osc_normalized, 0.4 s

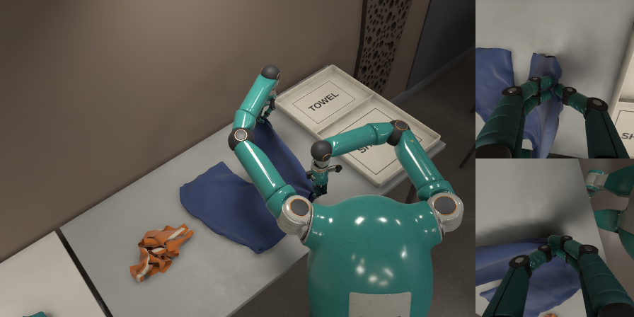R 286 137 931, 0 0 -100, -96 -27 0, 0, tips 0 -2 145, 12 -2 144, -12 8 149. L 621 333 991, -1 14 -99, 61 -78 -12, 0, tips 0 7 142, 12 -9 145, -12 -10 145. Base. Camera -723 309 2367, 63 7 -77, 2 -100 -7

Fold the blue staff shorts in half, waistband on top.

[-0.033, 0.043, 0.030, -0.003, -0.004, 0.123, 1.00, 0.000, 0.000, 0.000, 0.000, 0.000, 0.000, 0.000, 0.000, 0.000, -0.049, 0.062, 0.069, 0.003, -0.035, -0.035, 1.00, 0.000, 0.000, 0.000, 0.000, 0.000, 0.000, 0.000, 0.000, 0.000, 0.000, 0.000, 0.000]
